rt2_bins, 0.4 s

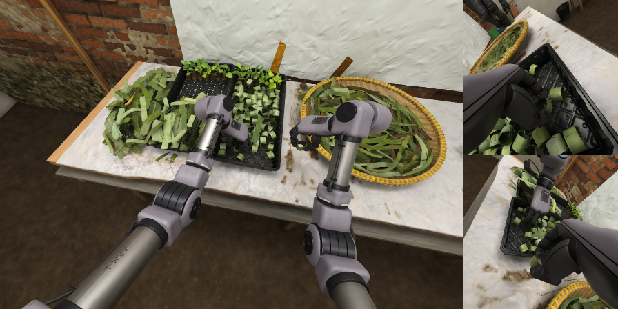R 616 -149 163, 0 0 -100, 42 91 0, 23, tips 15 27 124, 22 64 125, 5 66 124, -12 42 59, -27 39 54. L 636 73 47, -1 0 -100, -8 100 0, 23, tips 15 -27 124, 22 -65 125, 5 -65 125, -12 -42 59, -28 -39 54. Base. Head 11 60. Camera 225 13 711, 49 10 -87, 20 -98 0

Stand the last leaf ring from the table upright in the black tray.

0 128 128 128 128 128 128 233 127 128 128 128 128 128 128 128 128 128 128 128 128 128 128 128 128 112 128 127 127 233 128 128 128 128 128 128 128 128 128 128 128 128 128 128 128 128 128 128 128 128
